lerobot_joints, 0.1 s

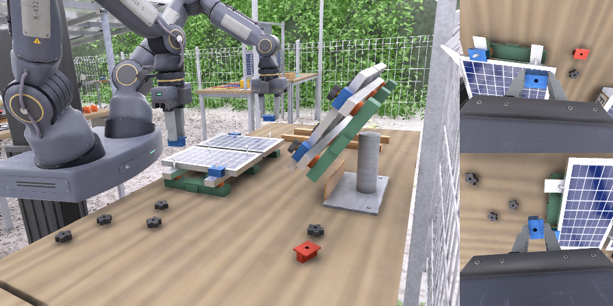R joints -11 24 25 123 -35 52 69, 323 -70 171, 0 -1 -100, 15 99 0, 26. L joints 12 33 5 90 -27 57 -96, 502 304 149, 0 0 -100, 98 -22 0, 39. Torso joints 578. Base. Camera 671 -834 362, -26 92 -29, 97 25 -5
{"right_j1.pos": -10.6, "right_j2.pos": 24.4, "right_j3.pos": 24.7, "right_j4.pos": 123.3, "right_j5.pos": -35.0, "right_j6.pos": 51.9, "right_j7.pos": 69.2, "right_grip.pos": 24, "left_j1.pos": 12.3, "left_j2.pos": 32.8, "left_j3.pos": 5.1, "left_j4.pos": 90.3, "left_j5.pos": -27.2, "left_j6.pos": 56.9, "left_j7.pos": -95.6, "left_grip.pos": 36, "t1.pos": 578.4, "forward.pos": 0.0, "left.pos": 0.0, "turn_left.pos": 0.0}

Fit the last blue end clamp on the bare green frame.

{"right_j1.pos": -19.0, "right_j2.pos": 25.9, "right_j3.pos": 26.4, "right_j4.pos": 122.1, "right_j5.pos": -31.8, "right_j6.pos": 54.1, "right_j7.pos": 80.2, "right_grip.pos": 0, "left_j1.pos": 13.6, "left_j2.pos": 33.4, "left_j3.pos": 5.2, "left_j4.pos": 90.0, "left_j5.pos": -27.8, "left_j6.pos": 56.3, "left_j7.pos": -98.7, "left_grip.pos": 0, "t1.pos": 578.4, "forward.pos": 0.0, "left.pos": 0.2, "turn_left.pos": 0.0}
